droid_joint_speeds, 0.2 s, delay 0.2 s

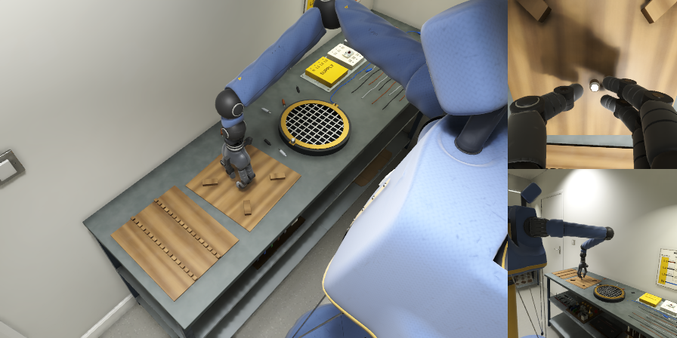R joints 89 27 -115 108 -67 -8 -9, 663 -78 50, -1 0 -100, -100 3 1, 26, tips 0 -25 177, 15 24 178, -15 24 178. Torso joints 802. Camera 45 555 1233, 40 -47 -79, -76 -65 0

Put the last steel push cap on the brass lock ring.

[-0.02, -0.01, 0.00, -0.02, 0.01, -0.01, -0.01, 0.83, 0.000, 0.000, 0.000, 0.000, 0.000, 0.000, 0.000, 0.000, 0.000, 0.000]
